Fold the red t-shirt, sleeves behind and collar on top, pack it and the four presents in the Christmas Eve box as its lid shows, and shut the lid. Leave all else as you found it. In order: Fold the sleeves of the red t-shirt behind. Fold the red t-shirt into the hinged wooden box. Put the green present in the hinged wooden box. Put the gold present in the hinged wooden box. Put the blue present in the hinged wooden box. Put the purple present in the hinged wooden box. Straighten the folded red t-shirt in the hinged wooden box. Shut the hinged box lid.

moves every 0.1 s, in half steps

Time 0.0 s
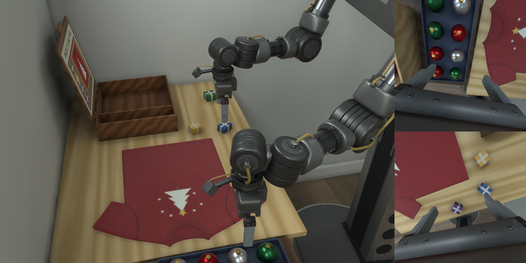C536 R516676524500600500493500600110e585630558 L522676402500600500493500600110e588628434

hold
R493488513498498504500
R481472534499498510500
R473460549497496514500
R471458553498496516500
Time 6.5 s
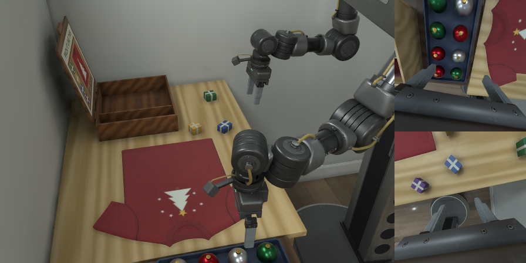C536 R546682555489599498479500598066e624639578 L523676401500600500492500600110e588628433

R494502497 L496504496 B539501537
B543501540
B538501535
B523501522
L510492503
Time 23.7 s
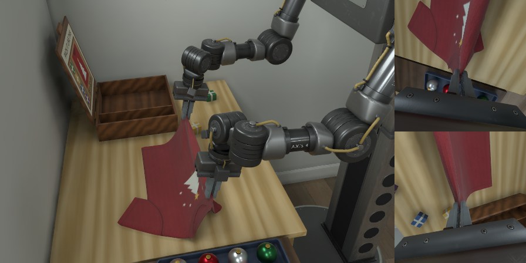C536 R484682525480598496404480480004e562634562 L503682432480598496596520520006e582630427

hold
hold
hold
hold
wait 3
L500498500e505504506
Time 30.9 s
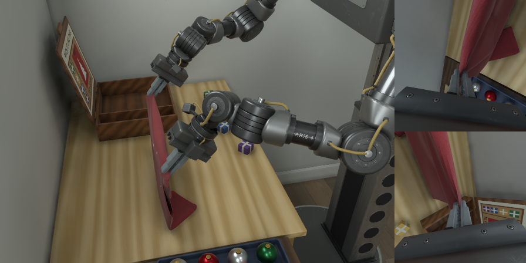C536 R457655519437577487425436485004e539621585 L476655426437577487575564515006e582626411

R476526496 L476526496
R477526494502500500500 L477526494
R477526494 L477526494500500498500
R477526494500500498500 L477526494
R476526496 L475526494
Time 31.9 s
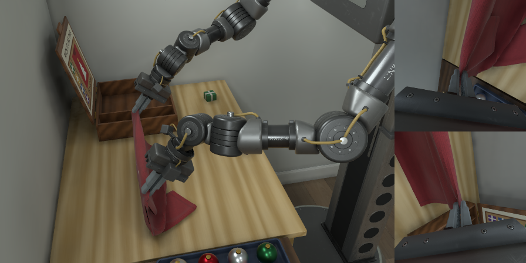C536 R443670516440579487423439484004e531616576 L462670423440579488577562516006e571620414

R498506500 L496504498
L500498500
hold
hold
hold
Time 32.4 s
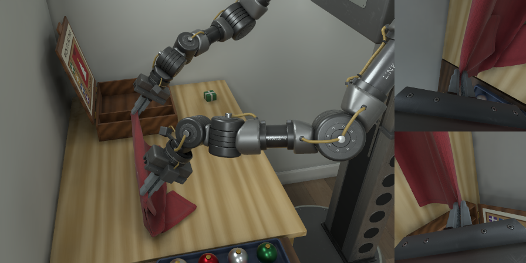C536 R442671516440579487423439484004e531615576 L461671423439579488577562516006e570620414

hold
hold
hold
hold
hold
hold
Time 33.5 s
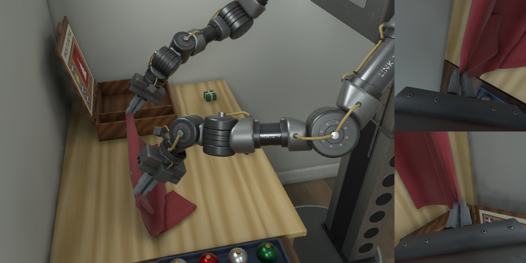C536 R438670515439578487424437484004e528613573 L457670422438578487576563516006e566618415

R478490496 L478490496500500504500
R478492496498500504500 L478492496498500504500
R477492494498500504500 L477492494
R477492494 L477492494498500504500
R477490494500502504500 L477492494
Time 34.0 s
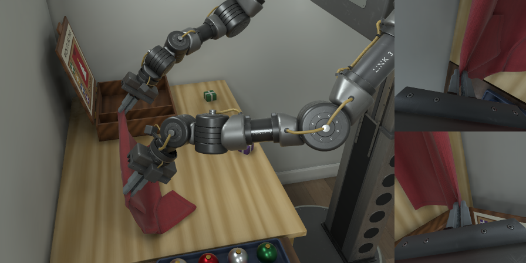C536 R432667514436576486426435484004e525610570 L451668421436576487574565515006e562614416

R478492496 L479490494500500504500
R480490496498500504500 L480490496
R488494499 L488496497
hold
hold
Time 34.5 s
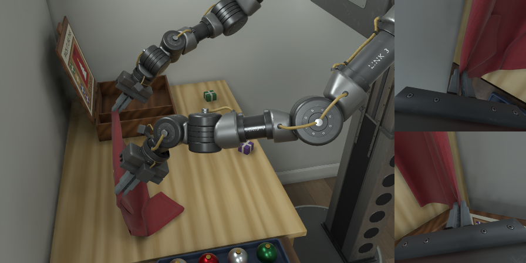C536 R427666513435574486427433485004e523608568 L447666420435575487573567515006e558612417

L502498500
hold
hold
R500500500
hold
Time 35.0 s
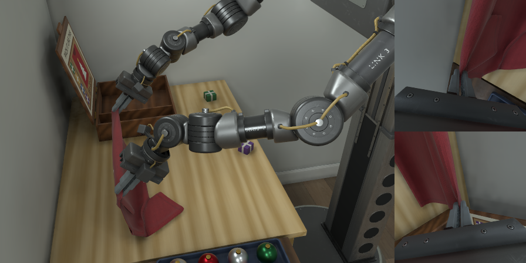C536 R427666513435574486427433485004e523608568 L447666420435575487573567515006e558612417

hold
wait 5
R504510502 L506510501
R510520501 L512520503
R512524503 L517524504
R512522503 L516522502
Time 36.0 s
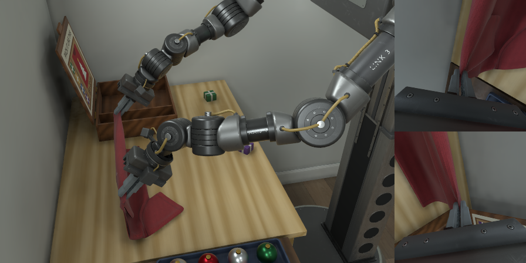C536 R429669513435574486427433485004e524609568 L449669421435575487573567515006e560613417

R512524503 L516522502
R514524503 L519524504e517516506
R516522502 L521524506
R520522504 L521522506
R523522506 L522522504
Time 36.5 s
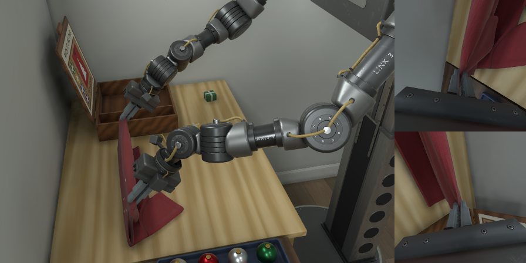C536 R433676514435575486427433485004e527612569 L454676422435575487573566515006e564617417

R523522506500500500500 L524522504
R525524506 L527524505
R525522506 L525522506500500498500
R523522506502500500500 L525522506
R525524506 L524522504
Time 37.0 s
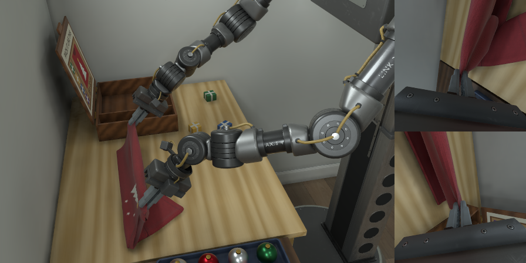C536 R439682516435575487427434485004e531616571 L460682423435575487574566515006e570621417

R524522504500500498500 L524522504
R525522506 L524524504
R525522506 L523522506
R525522506 L523522506
R523522506 L523522506500500498500
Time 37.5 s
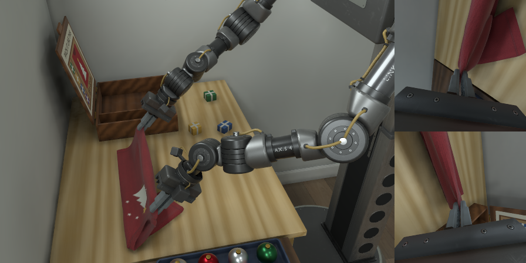C536 R446688517436576487426434485004e535619573 L466688424435575487574566515006e575624417

R523522506 L522522504
R520520504 L522522504
R520522504 L522522504
R523522506 L521520506
R523522506502500498500 L523520506
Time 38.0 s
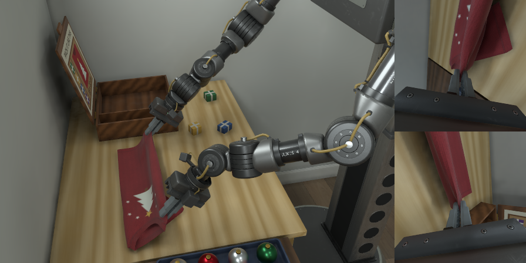C536 R452694518436576487426435485004e539622575 L472694425436576487574565515006e579626417

R520520504 L522520504
R520522504 L520522504500500498500
R522522504 L520522504
R522520504 L522522504
R521520506 L522520504
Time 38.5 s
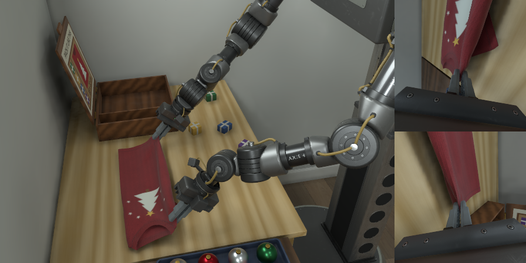C536 R457700519437576487425435485004e542624576 L478700427437576487575564515006e583628417

R521522506 L520520504
R521522506 L523522506
R520518502 L520520504
R514512501500500498500 L512512503
hold
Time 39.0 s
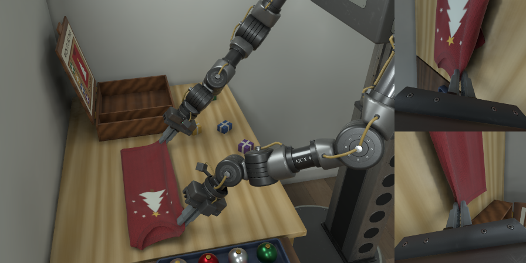C536 R462705520437577487425436484004e545626576 L483705428437576487575565515006e586630418

hold
hold
hold
hold
R504502502498500504500 L504502500500500502500
R506506503499500508500 L508506501501500506500
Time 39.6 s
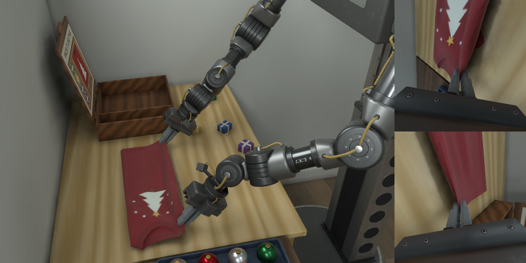C536 R462705520437577487425436485004e545626576 L483705428437576487575565515006e586630418

R508508503499500508500 L510508501499500508500
R506506501499500508500 L510506501497500508500
R508506501499500508500 L510506501497500508500
R508506501499500508500 L508506501499500506500
L506506501500500504500
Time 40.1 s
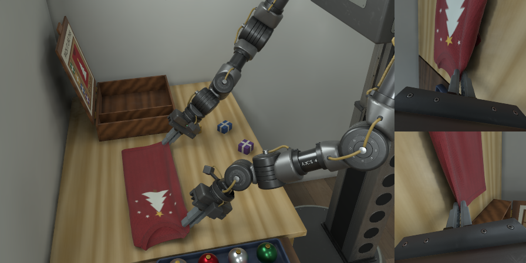C536 R464707521432572486430430485004e548627576 L486707428432572486570570514006e590631419

R502502502
hold
hold
hold
L500498500
hold
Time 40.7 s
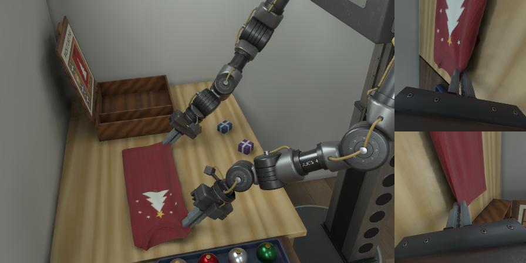C536 R465707521431571486430430486004e548628576 L486707428431571486569571514006e590631419

R500500500500500500518 L500500500500500500516
L500500500
hold
hold
hold
R506496499 L506496501
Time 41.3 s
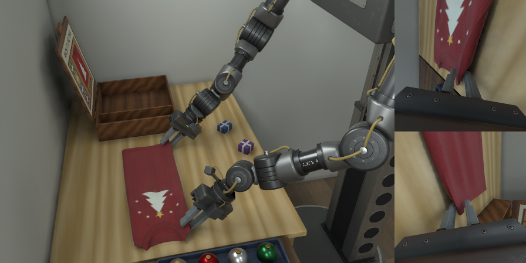C536 R465707521431571486430430486022e548628576 L486707428431571486569571514022e590631419

R512490501 L512490503
R517486504 L516488502
R517486504 L517486504
R517488504 L519486504
R517488504500500500503 L517486504500500500503
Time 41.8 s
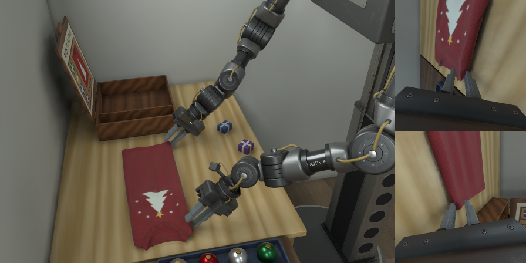C536 R469704522431571486430430485022e550628581 L490704429431571486569570514022e595632416

R516486502 L516488502500500500503
R517486504500500500512 L517488504500500500512
R520474504 L520474504
R529460505500500500510 L527458505500500500510
R531450507 L531450507
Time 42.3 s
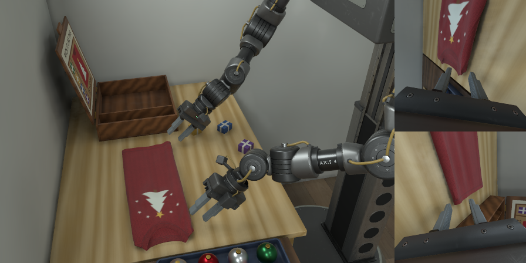C536 R474698523431571486430430485045e553628588 L495698430431571486570570514044e601632412

R531446507 L531446507
R522462504 L522462504
L508484501
R500498500
L498502500
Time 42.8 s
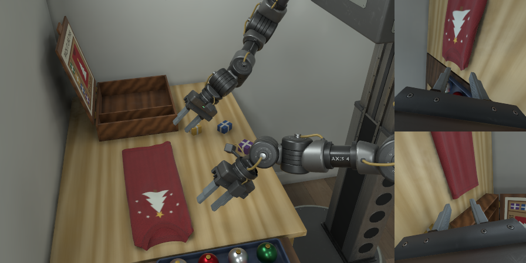C536 R479690524431571486430430485044e555628594 L500690431431571486570570514044e606632409

hold
hold
R500498498494512497500 L504498516504494500500
R500496496489526491500 L505496532510488497500
R500496496489530489500 L506496542512486495500
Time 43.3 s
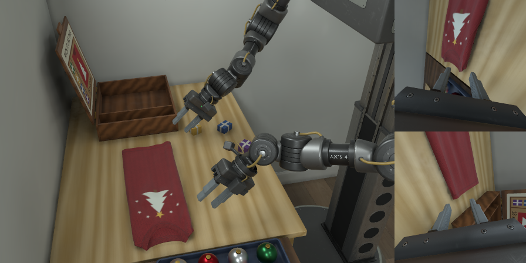C536 R479690523432573489427431495044e555629592 L500690434432572486569569520044e606633411

R500496498489530489503 L506494540512486495503
R502496496489530489500 L506494542512486495500
R502494496489530489500 L508494539514486495500
R500494496489530489500 L508496539514486495500
R500496498489532489500 L506496540512486497500
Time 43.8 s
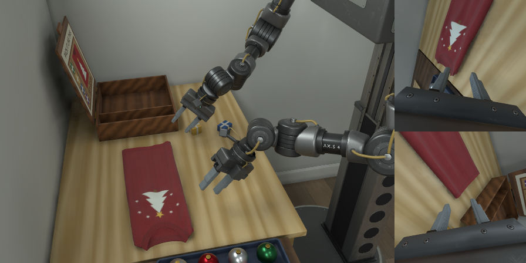C536 R479688522438579499423440522047e557631583 L502688445438577486569562536047e605635420

R500496498489532489500 L506494542512486497500
R500494496489530489503 L506494542512486495503
R500494496489530491500 L506496542512486495500
R502496496489530491500 L506496540512486495500
R501496494489530489500 L506494540514486495500
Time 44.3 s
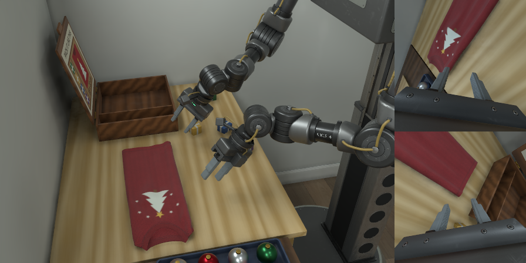C536 R479687522447584507428451550050e558632575 L504687456443581487566555551050e603637429

R502494496489530489500 L506494540514486495500
R502494496489530489500 L508494539512488495500
R501494494489530489503 L508494539512488497500
R502496496489530489500 L506494540512486497503
R501496494489530489500 L506496542512486495500
